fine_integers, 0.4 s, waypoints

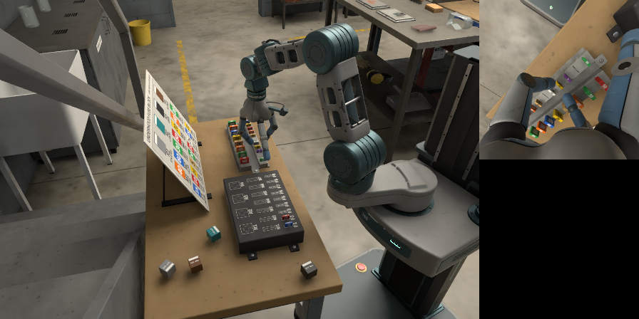R 287 -422 58, 0 1 -100, 96 -27 0, 26, tips 0 -23 157, 124 0 138, 0 22 158, -124 0 138. Base. Camera 760 437 745, -33 -71 -62, -89 46 -5
28656,-42167,5847,-25001,-18936,-77,2586,0,-2252,15747,12392,0,13794,0,2234,15751,-12378,0,13812,0,0,0

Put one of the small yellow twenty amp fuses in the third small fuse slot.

28720,-42109,3710,-25071,-18964,-15,2618,0,-2194,15757,12403,0,13783,0,2260,15758,-12382,0,13806,0,0,1
